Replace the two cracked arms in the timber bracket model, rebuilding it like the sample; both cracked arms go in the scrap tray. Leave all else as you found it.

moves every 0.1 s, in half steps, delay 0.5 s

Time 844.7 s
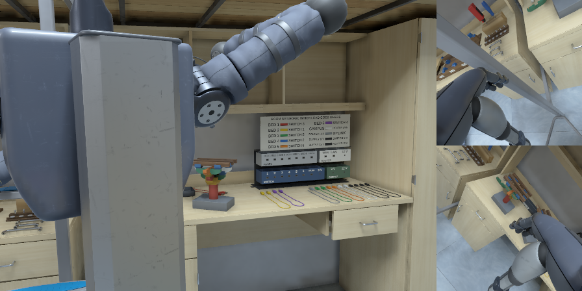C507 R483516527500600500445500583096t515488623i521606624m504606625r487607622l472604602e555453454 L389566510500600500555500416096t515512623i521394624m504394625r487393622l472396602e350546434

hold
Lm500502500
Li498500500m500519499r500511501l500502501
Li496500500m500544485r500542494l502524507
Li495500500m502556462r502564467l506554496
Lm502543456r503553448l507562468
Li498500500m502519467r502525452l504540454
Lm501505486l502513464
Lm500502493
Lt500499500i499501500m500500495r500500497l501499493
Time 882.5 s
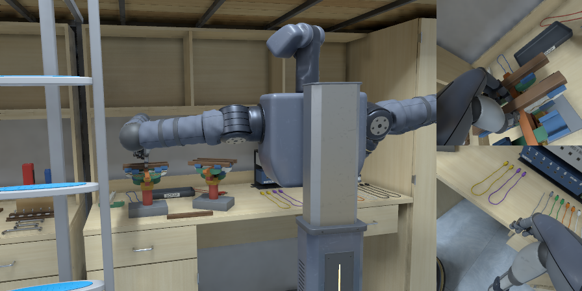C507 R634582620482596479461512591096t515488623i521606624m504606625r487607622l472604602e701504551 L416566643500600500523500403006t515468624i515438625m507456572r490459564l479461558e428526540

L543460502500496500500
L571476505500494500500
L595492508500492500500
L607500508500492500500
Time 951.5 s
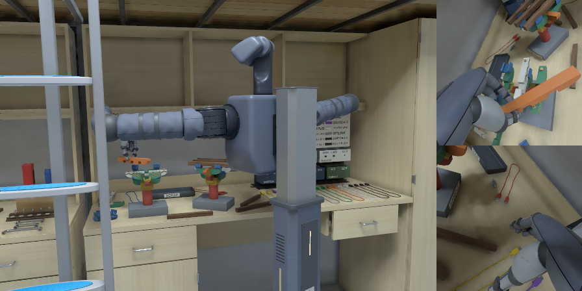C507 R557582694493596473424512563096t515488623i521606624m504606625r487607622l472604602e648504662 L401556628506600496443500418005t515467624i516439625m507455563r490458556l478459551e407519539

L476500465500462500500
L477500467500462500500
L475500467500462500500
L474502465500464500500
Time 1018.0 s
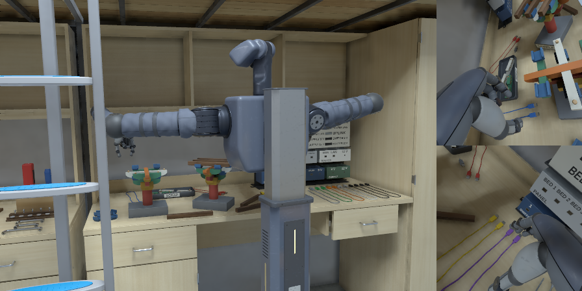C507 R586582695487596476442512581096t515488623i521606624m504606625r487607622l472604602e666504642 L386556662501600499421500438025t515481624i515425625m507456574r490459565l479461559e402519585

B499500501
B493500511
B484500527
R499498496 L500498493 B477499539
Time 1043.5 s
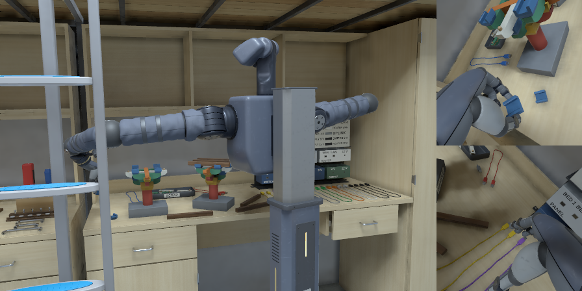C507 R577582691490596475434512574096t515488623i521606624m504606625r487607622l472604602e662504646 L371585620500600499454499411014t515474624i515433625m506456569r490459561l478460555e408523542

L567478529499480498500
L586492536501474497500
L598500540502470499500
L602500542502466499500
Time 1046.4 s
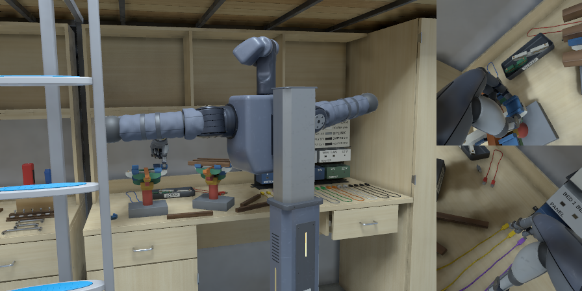C507 R577582691490596475434512574096t515488623i521606624m504606625r487607622l472604602e662504647 L435568647500600500523500403015t515474624i515433625m506456569r490459561l479460555e407521549

Lt500499500i500501500
Lt500501500i500499500
Lt500502500i500498500
Lt500503500i500498500
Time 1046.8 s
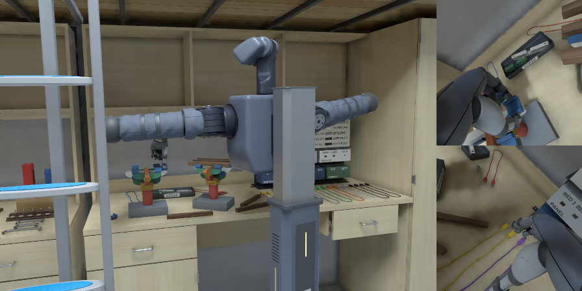C507 R577582691490596475434512574096t515488623i521606624m504606625r487607622l472604602e662504647 L435569647499600500523500403014t515474624i515433625m506456569r490459561l479460555e407521549

Lt500502500
Li500498500m500500502r500500502l500500502
Lr500501503
L500498500t500504500i500496500m500500502
L500492500m500500502r500501503l500500502
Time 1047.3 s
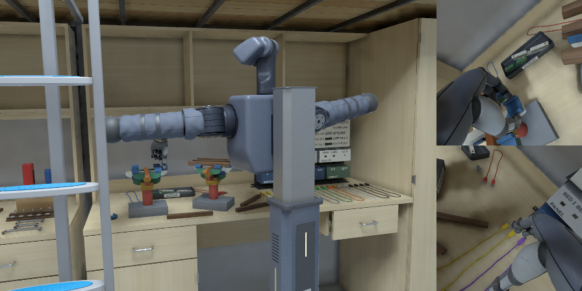C507 R577582691490596475434512574096t515488623i521606624m504606625r487607622l472604602e662504647 L435569647499600500523500403017t516476624i515431625m506456569r490459561l479460555e407521549

L500482500m500500502
L500470500m500500503r500500502
L500462500l500501501
L499460498500502500500m500500502
L492464495500504500500
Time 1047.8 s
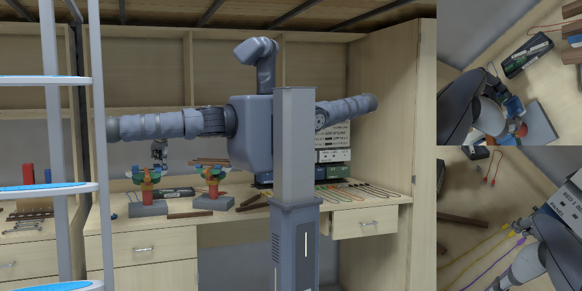C507 R577582691490596475434512574096t515488623i521606624m504606625r487607622l472604602e662504647 L435568647499600500523500403022t515479624i515427625m506456571r490460563l479460557e407521549

L475478490500512500500l501500501
L458494482500522500500
L444500474500532500500
L434500470500536500500
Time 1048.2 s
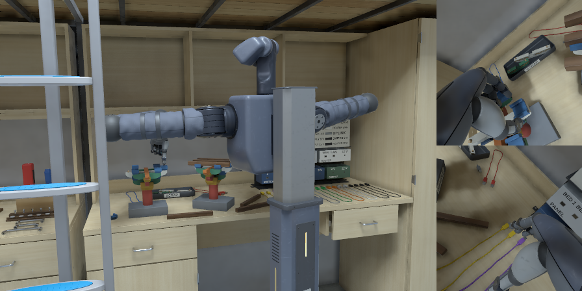C507 R577582691490596475434512574096t515488623i521606624m504606625r487607622l472604602e662504647 L435561647499600500522500402025t515481624i515426626m506457574r490460566l478461559e407519549

L432498470500536500500
L433500471500538500500
L433500471500538500500
L432500470500538500500
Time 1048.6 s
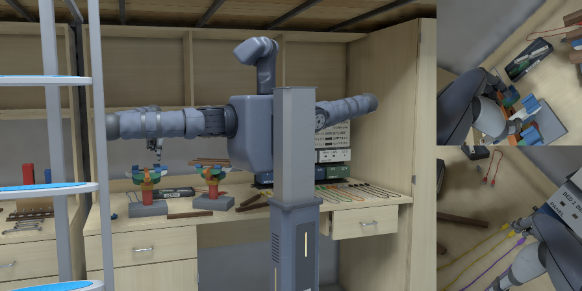C507 R577582691490596475434512574096t515488623i521606624m504606625r487607622l472604602e662504647 L429558644499600500511500401025t515481624i515426626m506457574r490460566l479461559e407518544

L432500470500538500500
L434500470500538500500
L434500470500538500500
L433502471498538501500
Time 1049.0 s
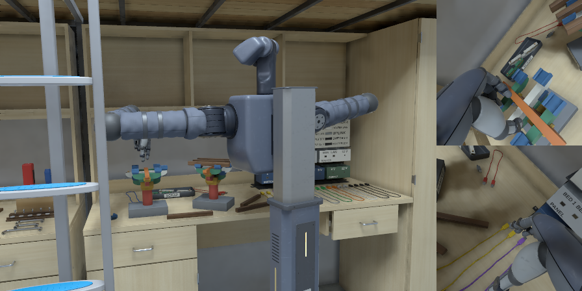C507 R577582691490596475434512574096t515488623i521606624m504606625r487607622l472604602e662504647 L413558637500600500480500402025t515481624i515426626m506457574r490460566l479461559e410517535

L433502471498538501500
Re498500501 L435506472500538500500e490498537
L447522476501532502500
L459538483499522503500
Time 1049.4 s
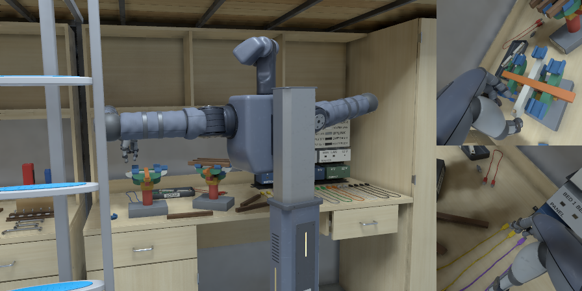C507 R577582691490596475434512574096t515488623i521606624m504606625r487607622l472604602e662504647 L398558630501600501454501411025t515481624i515426626m506457574r490460566l479461559e409518536

L479556489498512501500
L493564497
L500568500
L500566500
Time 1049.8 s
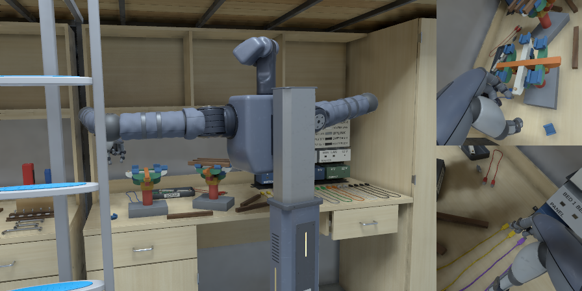C507 R577582691490596475434512574096t515488623i521606624m504606625r487607622l472604602e662504647 L385560625501600501432501426025t515481624i515426626m506457574r490460566l479461559e408518543

L500566500
L500566500
L500566500
L500566500
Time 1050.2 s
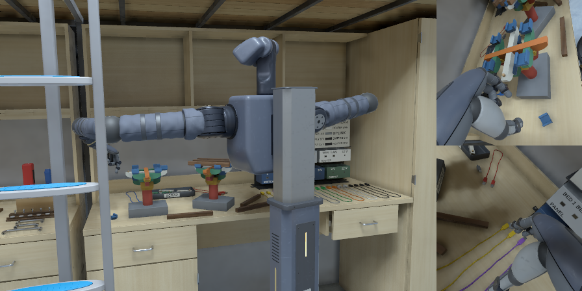C507 R577582691490596475434512574096t515488623i521606624m504606625r487607622l472604602e662504647 L382573623500600500429500430025t515481624i515426626m506457574r490460566l479461559e407521545

L500566500
L500566500
L500564500e499514517
L500560500
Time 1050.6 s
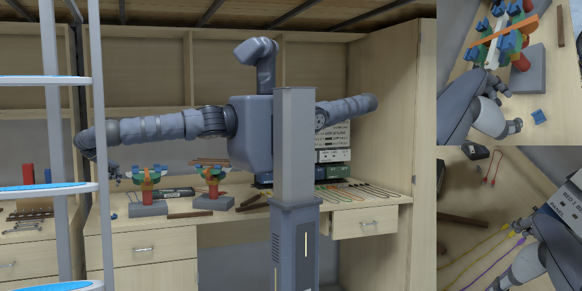C507 R577582691490596475434512574096t515488623i521606624m504606625r487607622l472604602e662504647 L382587623500600500429500430025t515481624i515426626m506457574r490460566l479461559e407525547

L500544500
L502530499
L500514500
hold
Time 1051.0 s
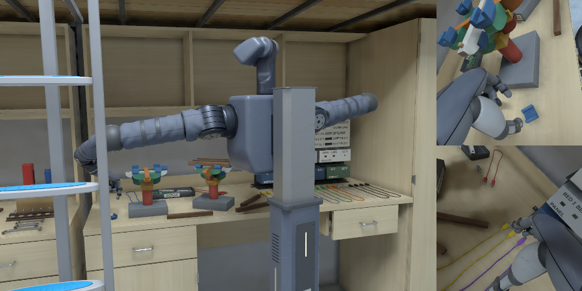C507 R577582691490596475434512574096t515488623i521606624m504606625r487607622l472604602e662504647 L382600623500600500429500430025t515481624i515426626m506457574r490460566l479461559e407528549

hold
hold
L499506498
L499514498
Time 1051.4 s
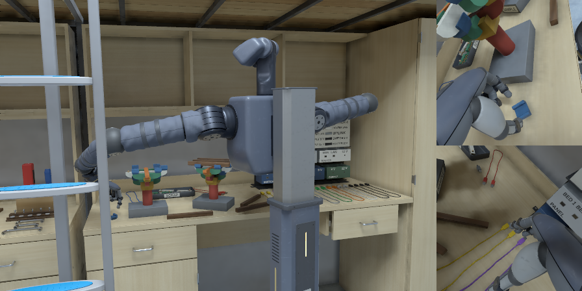C507 R577582691490596475434512574096t515488623i521606624m504606625r487607622l472604602e662504646 L382609623500600500429500430025t515481624i515426626m506457574r490460566l479461559e407532552

L500524500
L500530500t500496500i500504500
L500528500t500495500i500505500
L500520500i500505500
L500510500t500496500i500505500
Lt499497500i499505500
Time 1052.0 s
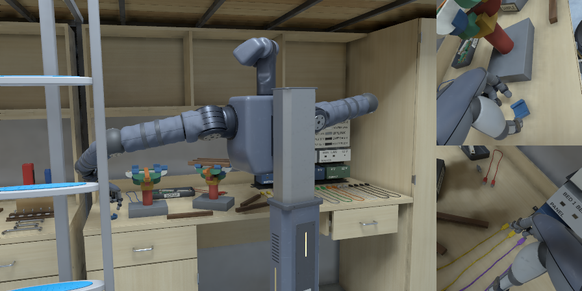C507 R577582691490596475434512574096t515488623i521606624m504606625r487607622l472604602e662504647 L382611623500600500429500430025t515481624i515426626m506457574r490460566l479461559e408533553

Lt499497500i499505500
Lt499500500i500502500
Lt501496499i501505498m500500499r500500499l500500499
Lm500500497r500500497l500500497
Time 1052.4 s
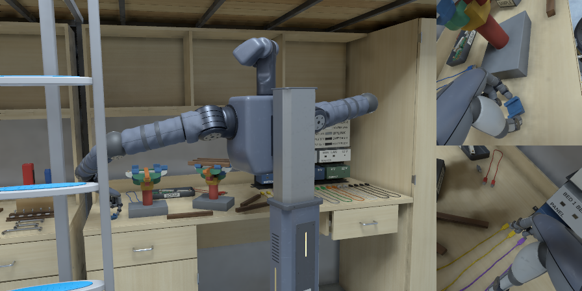C507 R577582691490596475434512574096t515488623i521606624m504606625r487607622l472604602e662504647 L382616623500600500429500430019t515477624i516430626m506457574r490460566l479461559e408535555

L500498500t501494499i500505499
L500490500m500500497r500500497
L500480500m500500497r500499498l500500498
L500458500r500499498
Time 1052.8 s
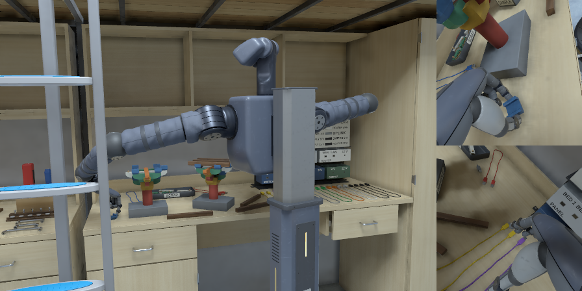C507 R577582691490596475434512574096t515488623i521606624m504606625r487607622l472604602e662504647 L382616623500600500429500430016t515476624i515433626m506457574r490460566l479461559e408535555

L500438500
L500414500
L500398500
L502390499e498460475
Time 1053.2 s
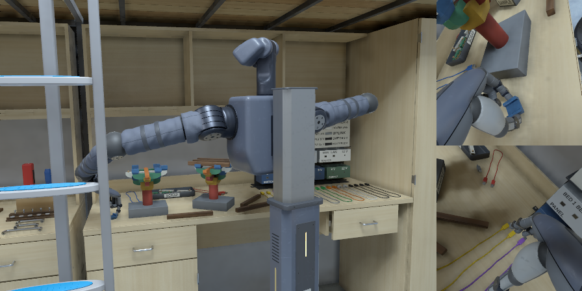C507 R577582691490596475434512574096t515488623i521606624m504606625r487607622l472604602e662504647 L382615623500600500429500430015t515475624i515433626m506457571r490460563l479460557e408534554

L502388499
L500388500
L499390498
L500398500
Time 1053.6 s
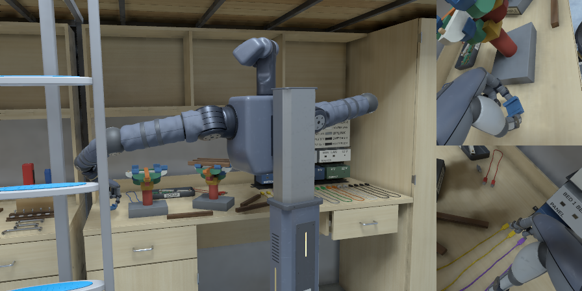C507 R577582691490596475434512574096t515488623i521606624m504606625r487607622l472604602e662504647 L382600623500600500429500430015t515475624i515433626m506457569r490459561l479460555e407528549

L500410500
L501434502
L502456503500494500500
L510478508500482500500
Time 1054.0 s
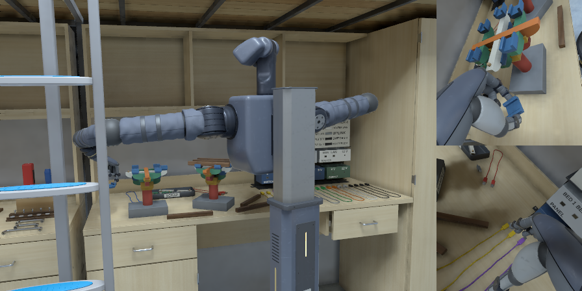C507 R577582691490596475434512574096t515488623i521606624m504606625r487607622l472604602e662504647 L382579623500600500429500430015t515475624i515433626m506457569r490459561l479460555e407522546

L516492514500470500500
L521500518499464498500
L522500519500462500500
L522500519500462500500
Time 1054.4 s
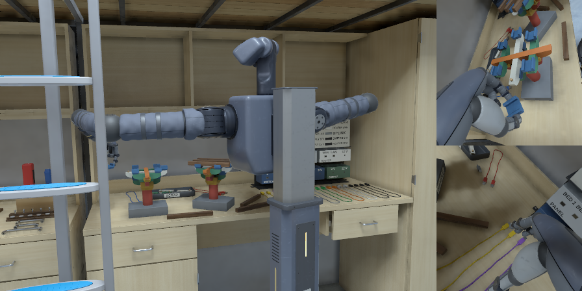C507 R577582691490596475434512574096t515488623i521606624m504606625r487607622l472604602e662504647 L382560623500600500429500430015t515475624i515433626m506457569r490459561l479460555e407519546

L521500518500462500500t499495499i501506499m500500499l500499500
L521500518500462500500
L521500518502460499500
L522500519502460499500
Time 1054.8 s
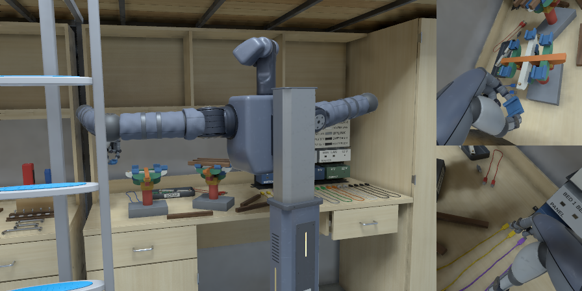C507 R577582691490596475434512574096t515488623i521606624m504606625r487607622l472604602e662504647 L385557626500600500446500416015t515475624i515433626m506457569r490459561l479460555e408518540

L522500519500462500500
L522500519500462500500
L521500518500462500500
L521500518500462500500
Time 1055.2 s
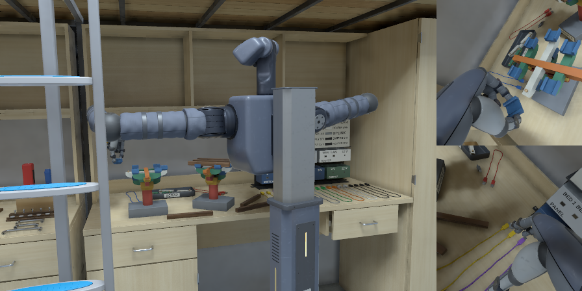C507 R577582691490596475434512574096t515488623i521606624m504606625r487607622l472604602e662504647 L390557630500600499472499404015t514475624i515434626m506456568r490459561l478460555e410518535

L520502516500464500500
L513512513500474500500
L507524507500488500500
L503528501
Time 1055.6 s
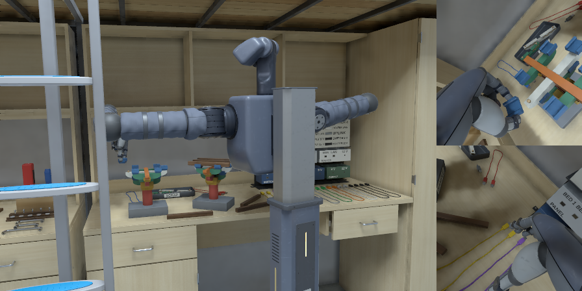C507 R577582691490596475434512574096t515488623i521606624m504606625r487607622l472604602e662504647 L394557635500600500501500400015t514475624i515434626m506457568r490459561l478460555e410518534

L499524498
L499514498
hold
hold
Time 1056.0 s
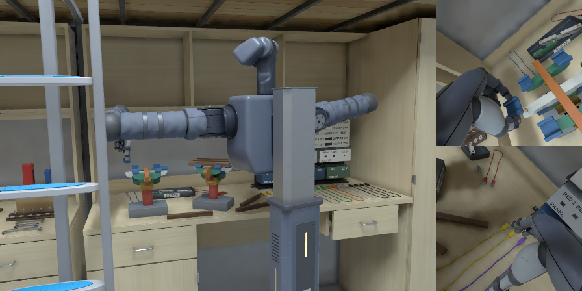C507 R577582691490596475434512574096t515488623i521606624m504606625r487607622l472604602e662504647 L398559638500600500523500403015t514475624i515434626m506457568r490459561l478460555e410518535

Lt501495499
L500502500500498500500
L501508502503496501500
L499514503506496501500
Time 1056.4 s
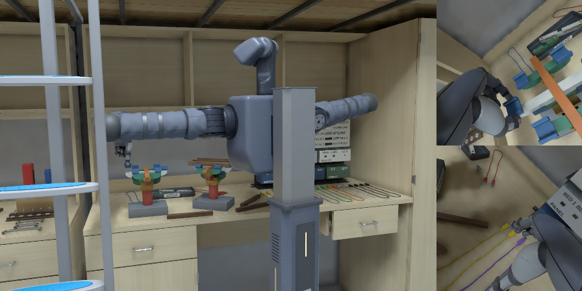C507 R577582691490596475434512574096t515488623i521606624m504606625r487607622l472604602e662504647 L398563638500600500523500403015t514475624i515434626m506457568r490459561l478460555e410518534

L499516503
L500516500
L500516500
L500514500
hold
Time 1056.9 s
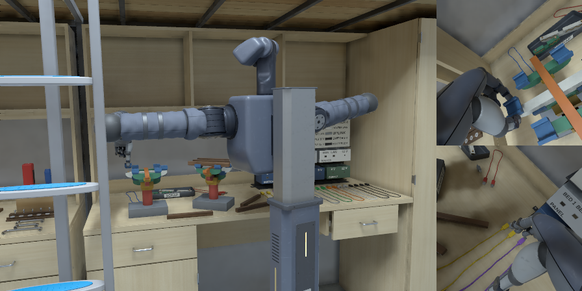C507 R577582691490596475434512574096t515488623i521606624m504606625r487607622l472604602e662504647 L398564638500600500524500403015t515475624i515434626m506457568r490459561l478460555e410518534

L500502500
hold
hold
Lt500498500i500503500
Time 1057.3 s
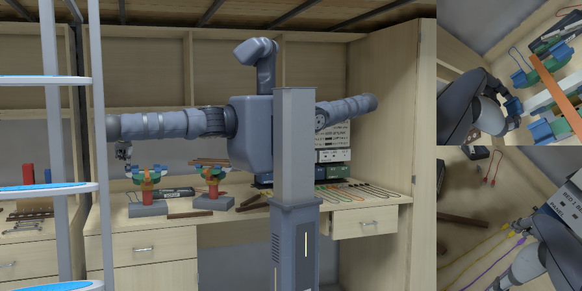C507 R577582691490596475434512574096t515488623i521606624m504606625r487607622l472604602e662504647 L398568638499600502525502403015t515475624i515434626m506457568r490459561l478460555e410519534

Lt500501500i500501500
Lt500502500i500499500
Lt500503500i500497500
Lt500503500i500496500
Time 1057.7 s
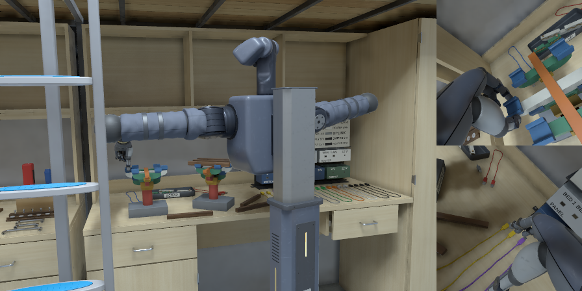C507 R577582691490596475434512574096t515488623i521606624m504606625r487607622l472604602e662504647 L398568638499600502525502403015t515475624i515434626m506457568r490459561l478460555e410519534

Lt500503500i500495500
Lt501500500m500500502r500500502l500500502
Li500498499l500501503
Li500500499m500500505
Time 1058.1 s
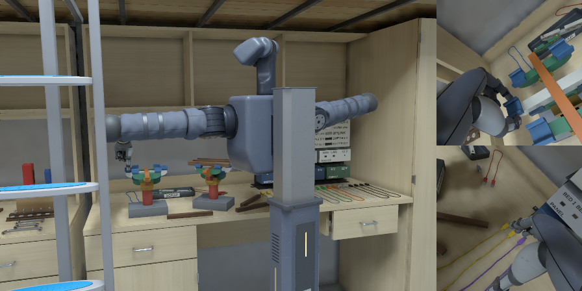C507 R577582691490596475434512574096t515488623i521606624m504606625r487607622l472604602e662504647 L398568638499600502525502403017t514477624i515433626m506457568r490459561l478460555e410519534

Lr500500502l501501503
L500494500t500503500i500497500m500500504l500500501
L500486500r500500502l500500501
L501476502i500498500
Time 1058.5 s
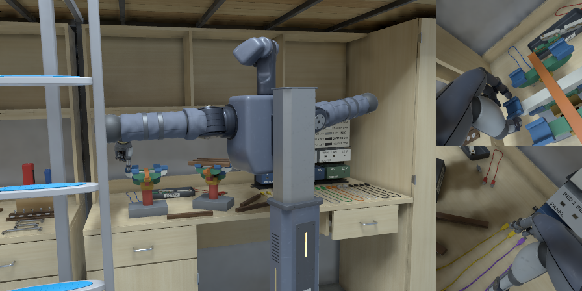C507 R577582691490596475434512574096t515488623i521606624m504606625r487607622l472604602e662504647 L398568638499600502525502403021t515479624i515428626m506457569r490459563l478460557e410519534

L503466501r500501501
L514460510500496500500t500495500i500505500r500501501
Re498500501 L529460524500494500500e493492526
L551468544500492500500t500495500e486494546
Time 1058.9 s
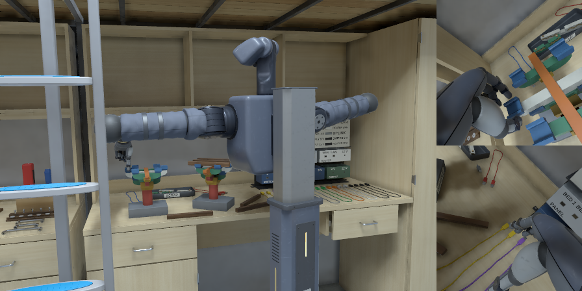C507 R577582691490596475434512574096t515488623i521606624m504606625r487607622l472604602e662504647 L398567638499600502525502403022t515479624i515427625m506457574r490459564l479461559e410519534

L570478560498488501500l501500500e483498567
L584488570497486499500t500496499i500504499m500500498r500500498l501500499e483500586
L588490572499484498500t500499500i500502500m500499500r499500500l501500500e487496596
L588492572500484500500t500497499i500504499m500500498r500500498l500500499e495494602
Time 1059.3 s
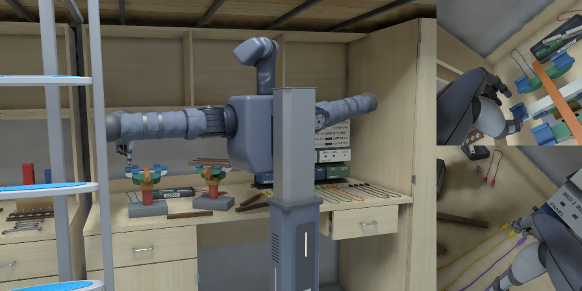C507 R577582691490596475434512574096t515488623i521606624m504606625r487607622l472604602e662504647 L401559641499600502527502404020t515478624i515429625m506457574r490460566l478461559e409518536

L587490571500484500500t500499500i500501500m500500501r500500501l500500501
L588490570499486498500t500501500i500499500
L588490572500486500500
L588490572500484500500
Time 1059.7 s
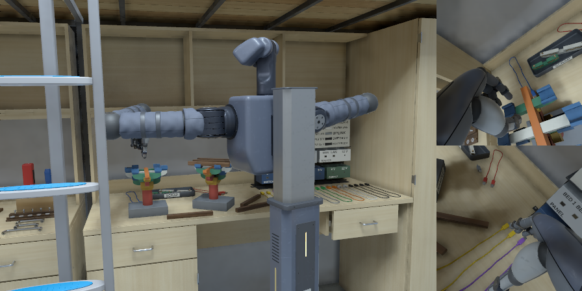C507 R577582691490596475434512574096t515488623i521606624m504606625r487607622l472604602e662504647 L417556655500600501537501407014t515474624i515432625m506457573r490460565l479461559e406517553

L587490571499484498500e536486614
L581492565499486498500e540484602
Re502504499 L570492555500488500500e544486586
L552494541500492500500
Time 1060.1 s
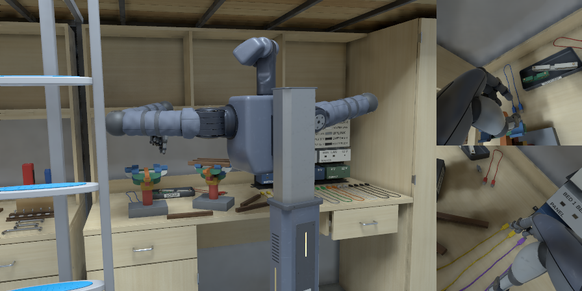C507 R577582691490596475434512574096t515488623i521606624m504606625r487607622l472604602e662504647 L436554670500600501547501412015t515474624i516432625m506457574r490460566l479461559e408516577

L533496526500496500500
L516496514500498500500
L505500504
hold
